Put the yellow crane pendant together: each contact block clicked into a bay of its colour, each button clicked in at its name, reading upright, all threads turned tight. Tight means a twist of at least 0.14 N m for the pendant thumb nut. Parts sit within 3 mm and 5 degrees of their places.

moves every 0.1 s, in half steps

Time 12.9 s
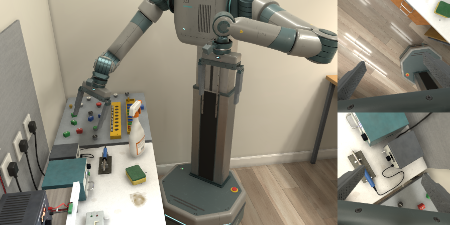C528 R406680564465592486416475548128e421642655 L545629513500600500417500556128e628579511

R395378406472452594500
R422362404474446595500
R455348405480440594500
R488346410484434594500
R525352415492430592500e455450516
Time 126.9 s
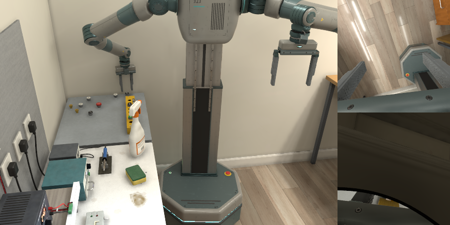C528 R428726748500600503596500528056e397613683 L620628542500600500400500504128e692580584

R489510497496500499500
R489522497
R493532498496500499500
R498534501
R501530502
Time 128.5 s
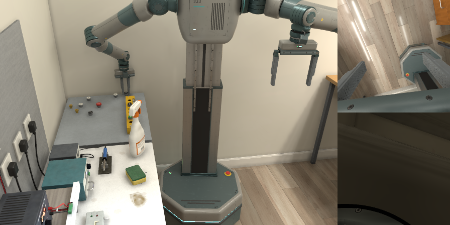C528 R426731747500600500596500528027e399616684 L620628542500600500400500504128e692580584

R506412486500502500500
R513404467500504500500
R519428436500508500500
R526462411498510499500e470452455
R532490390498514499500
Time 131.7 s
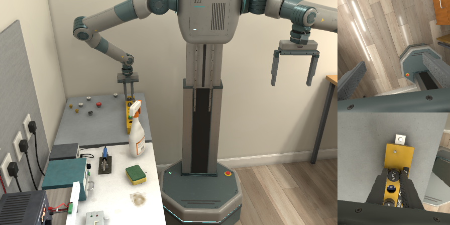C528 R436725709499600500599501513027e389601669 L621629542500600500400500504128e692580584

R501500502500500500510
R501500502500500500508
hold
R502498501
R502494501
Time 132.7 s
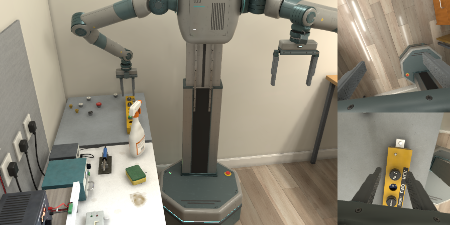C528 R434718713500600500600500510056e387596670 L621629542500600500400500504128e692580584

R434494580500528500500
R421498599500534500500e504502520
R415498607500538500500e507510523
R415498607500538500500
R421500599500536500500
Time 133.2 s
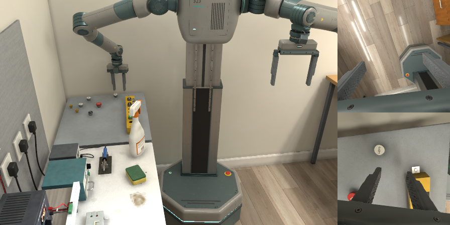C528 R417718733500600500599500484056e388596674 L620628542500600500400500504128e692580584

R436512579500528500500
R452526558501520502500
R475544535501512502500
R488548516
R497538505
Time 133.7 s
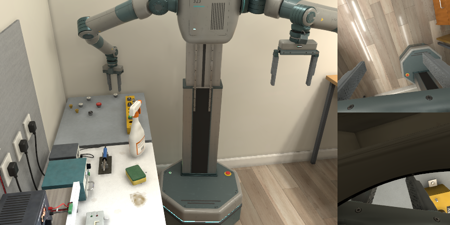C528 R409725743500600500596500472056e392603680 L620628542500600500400500504128e692580584

hold
hold
hold
hold
R502518501500500500485
R502534501
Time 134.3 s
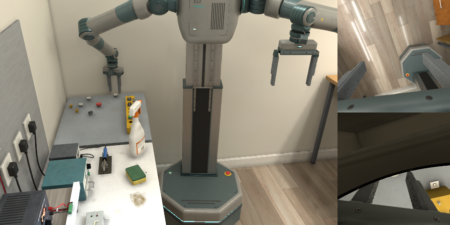C528 R409727743500600500596500472044e393605681 L620628542500600500400500504128e692580584

R502542501
R502532501
R501518502
hold
R501502502
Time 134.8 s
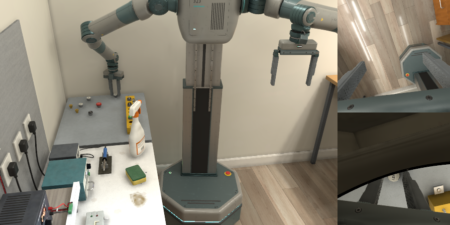C528 R409733743500600500596500472041e395609682 L620628542500600500400500504128e692580584

hold
hold
R501500502500500500460
hold
hold
hold
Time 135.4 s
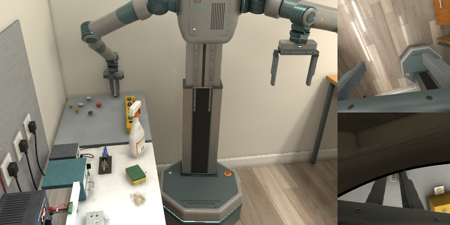C528 R409733743500600500596500472027e395609682 L620628542500600500400500504128e692580584

R502484501
R502456501
R506424492500498500500
R513404475500494500500
R528414446499490498500
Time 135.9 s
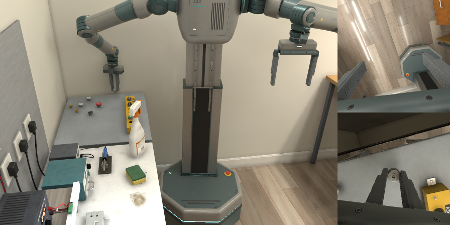C528 R410721741499600501597501474027e391601679 L620628542500600500400500504128e692580584

R545446418499484498500
R556478394498480499500
R564496379498478499500
R567498374498476499500
R568500371499476498500
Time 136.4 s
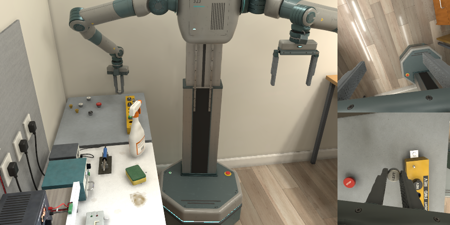C528 R422716717500600500599500489027e386590671 L620628542500600500400500504128e692580584

R570500371499476498500
R568500369500476500500e494488464
R566498372500476500500
R564498379498476501500
R555500396499478498500
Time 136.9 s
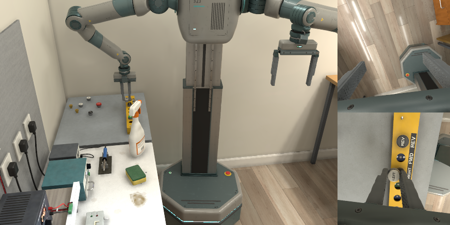C528 R436716689499600500600501507027e384587664 L620629542500600500400500504128e692579584

R543504420498484499500
R528506448499490498500
R515504475
R506502492500498500500
hold
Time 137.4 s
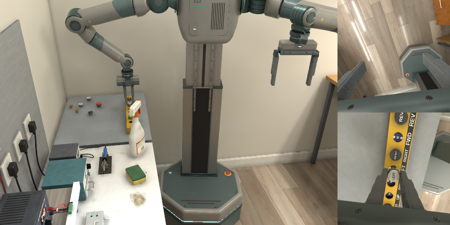C528 R441717680500600500599500513027e385589661 L620628542500600500400500504128e692579584

hold
hold
R499510502
R499522502
R499526502
R499522502
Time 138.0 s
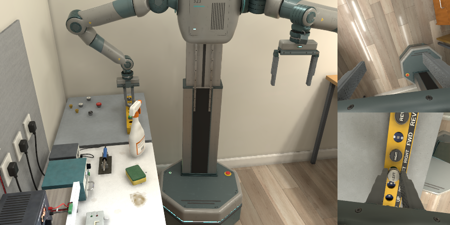C528 R440720680500600500599500513027e385591661 L620629542500600500400500504128e692579584

R501518502
R501516502
R501520502
R501524502
R501528502
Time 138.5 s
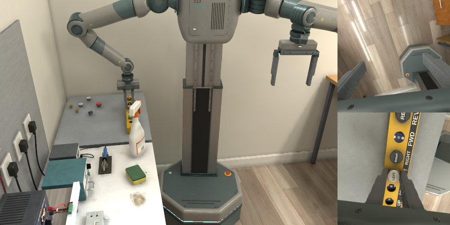C528 R440724680500600500599500513027e386594661 L621628542500600500400500504128e692579584

R501532502
R501528502
hold
hold
hold
R501512502
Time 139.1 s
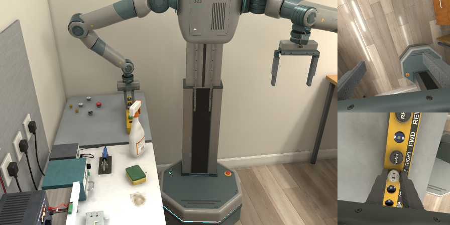C528 R440725680499600500599501513027e386596661 L621629542500600500400500504128e692580584

R501502502
R501500502
R501498502499500498510
R501498502500500500508
hold
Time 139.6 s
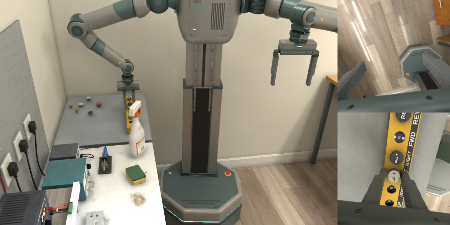C528 R440725680500600500599500513035e386596661 L620628542500600500400500504128e692580584

hold
R501496502
R501476502
R497458503
R483454513
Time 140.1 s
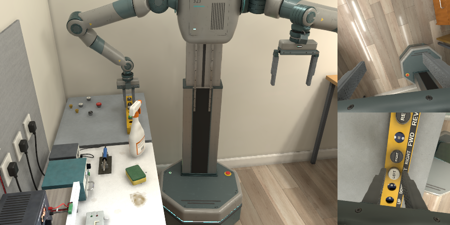C528 R440721680499600500599500513035e386593661 L620628542500600500400500504128e692579584

R462466528499502498521
R432482551499504498500
R405494568
R385498582500504500500
R374500587500504500500
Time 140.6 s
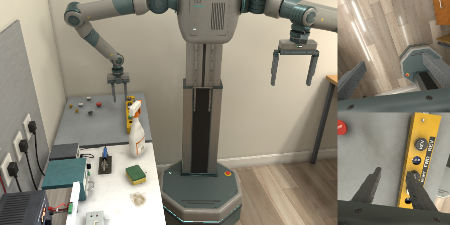C528 R423718692500600500599500510056e383582663 L620628542500600500400500504128e692579584

R368498591501504502500
R369498593501504502500
R369498593501504502500
R371498592500506500500
R371498592
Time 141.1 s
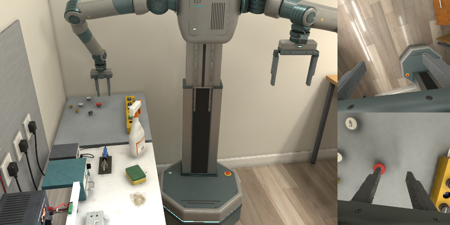C528 R394718712500600500600500507056e383580666 L620628542500600500400500504128e692579584

R371498592500506500500
R376498589e511550524
R385500582501504502500e516560525
R409512565501504502500
R433526547
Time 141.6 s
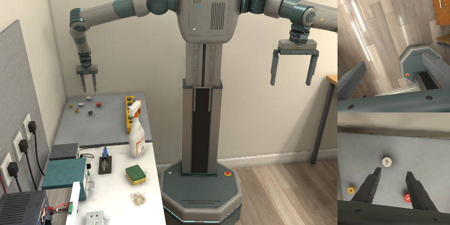C528 R369719729501600500600499504056e386590671 L620628542500600500400500504128e692579584

R462542528
R485550513
R497538503
hold
R500504500
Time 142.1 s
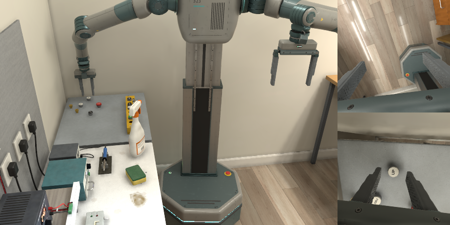C528 R366726732500600500600500504056e390601675 L620628542500600500400500504128e692579584

hold
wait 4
R502498501
hold
hold
R500516500500500500485
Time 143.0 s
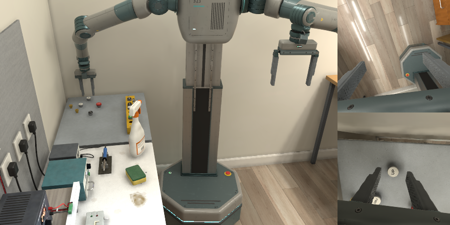C528 R366726731500600500600500504056e390601675 L620628542500600500400500504128e692579584

R500532500
R500540500
R501532502
R501518502
hold
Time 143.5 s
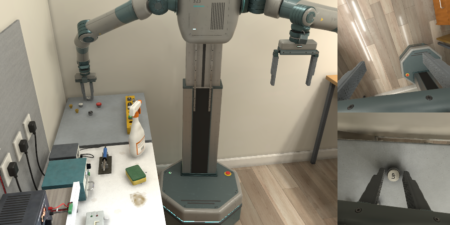C528 R366733731500600500600500504041e393606677 L620628542500600500400500504128e692579584

hold
hold
R502498501498498501460
hold
hold
hold
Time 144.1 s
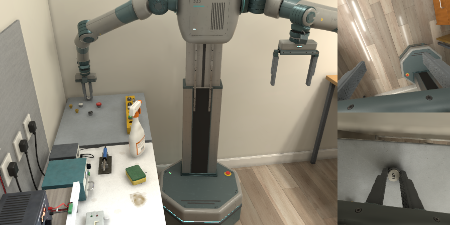C528 R366733731500600500600500505027e393607677 L620628542500600500400500504128e692579584

R501484502
R501456502
R508424493
R525402480
R551412456
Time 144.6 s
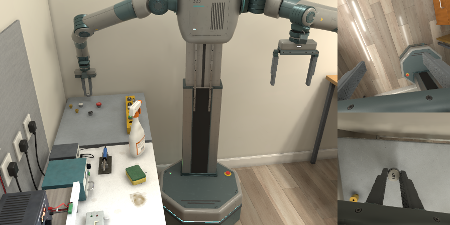C528 R367723730499600500600501504027e388596674 L620628542500600500400500504128e692579584

R578444433499498498500
R602478409499496498500
R614494399
R621498395499496498500
R623498393499496498500
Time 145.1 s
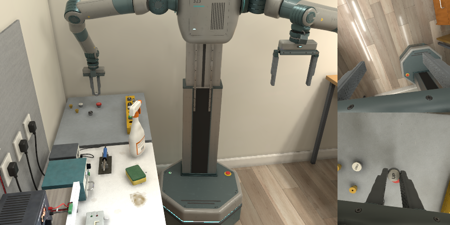C528 R387716712499600500600501506027e383578666 L620628542500600500400500504128e692579584

R625500392
R623498393499496498500
R623500393499496498500
R621498393499496498500
R621498393499496498500
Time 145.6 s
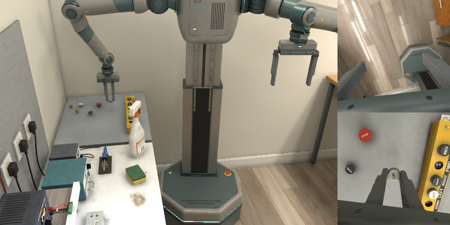C528 R413716688499600500600501509027e382574663 L620628542500600500400500504128e692579584

R621498395499496498500
R618498398499496498500
R613500402500496500500
R598502415500496500500
R576504434
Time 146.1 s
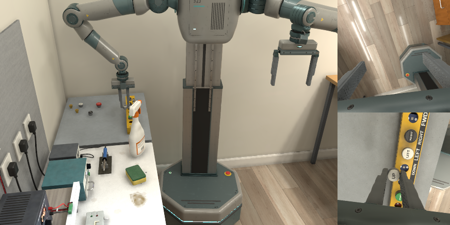C528 R437716666500600500599500512027e384584660 L620628542500600500400500504128e692579584

R550506458e507540481
R525504480498498499500
hold
hold
R501498502500500500500
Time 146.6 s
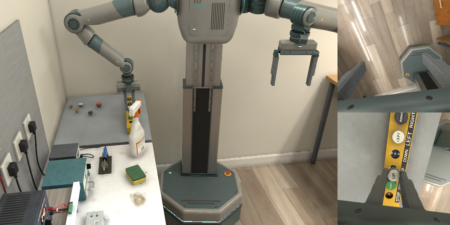C528 R443717660500600500599500513027e385589658 L620628542500600500400500504128e692579584

hold
hold
hold
R500512500
R498522501
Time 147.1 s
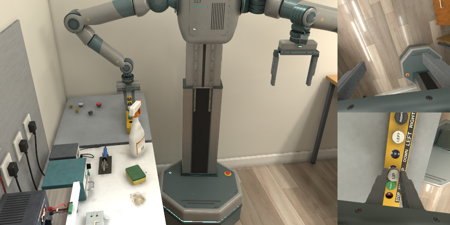C528 R443717660500600500599500513027e385589658 L620629542500600500400500504128e692579584

R500528500
R501522502
R501518502
R501516502
R501518502
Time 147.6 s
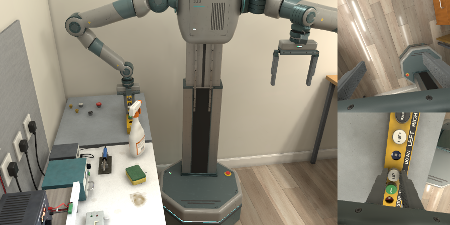C528 R443723660500600500599500513027e386593657 L620628542500600500400500504128e692580584

R501524502
R501530502
R501536502500502500500
R501534502
R501526502
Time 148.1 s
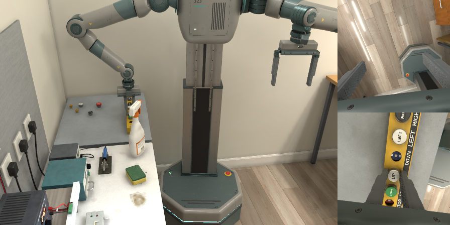C528 R443725660499600500599501512027e386595657 L621629542500600500400500504128e692579584

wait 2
R501510502
R501500502
R501498502
R501498502500500500510
R501498502500500500508
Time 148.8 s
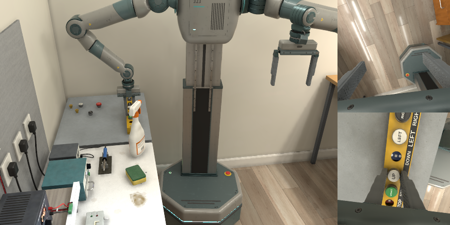C528 R443725660500600500599500512037e386595657 L620628542500600500400500504128e692580584

R502494501
R502474501
R499456504
R484454515500508500500
R465466531500518500526
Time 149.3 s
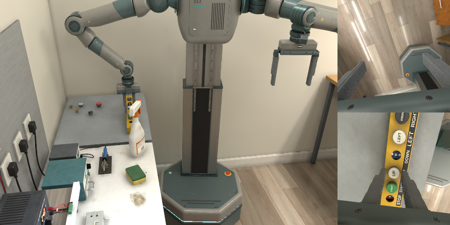C528 R443720660500600500599500511035e385590658 L620628542500600500400500504128e692579584

R439484554500534500500
R415494573500546500500
R396498587500556500500
R388498594500560500500
R386498594500560500500
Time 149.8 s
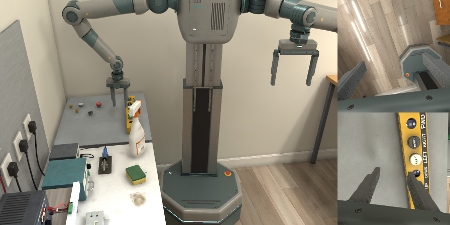C528 R425718675500600500598500478061e383578662 L620628542500600500400500504128e692579584

R392498593500558500500
R395498589500556500500
R400498586500554500500
R402498585501554502500
R404498583501554502500
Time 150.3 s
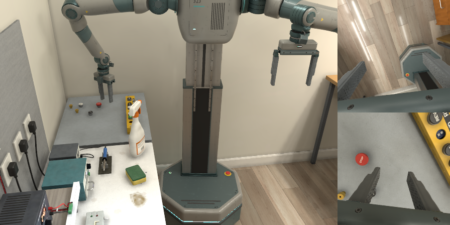C528 R402718694500600500580500441061e382574663 L620628542500600500400500504128e692580584

R412504576500550500500
R427516563500540500500
R450532544500530500500
R473544523
R488544510
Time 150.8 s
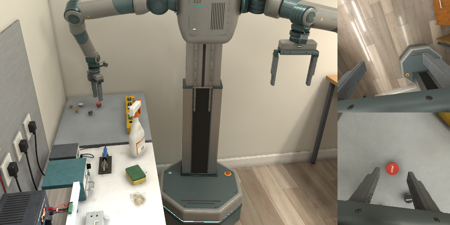C528 R387722706501600500561499421061e383581666 L620628542500600500400500504128e692580584

R499530502
hold
hold
hold
R503518503500500500485
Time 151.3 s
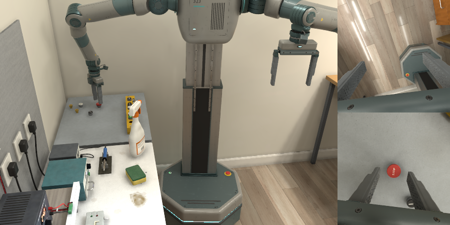C528 R387726706500600500560500420061e384584666 L620628542500600500400500504128e692580584

R503536503
R503542503e509544502
R501534502
R501518502
R501508502501500502500
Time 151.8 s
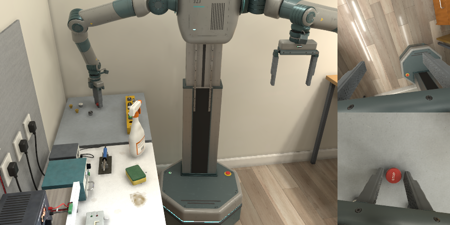C528 R387733707501600500560499420046e386591667 L620628542500600500400500504128e692580584

R501500502
hold
hold
R501498502500500500460
R501498502500500500460
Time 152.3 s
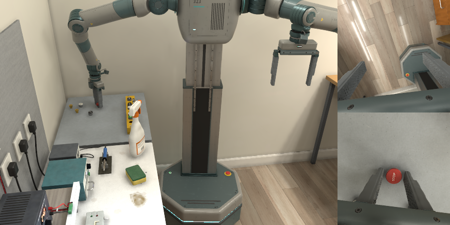C528 R387733707500600500560500420041e386591667 L620628542500600500400500504128e692580584

R501498502500500500460
hold
R502494501
R502470501
R504440499
R514410485500494500500
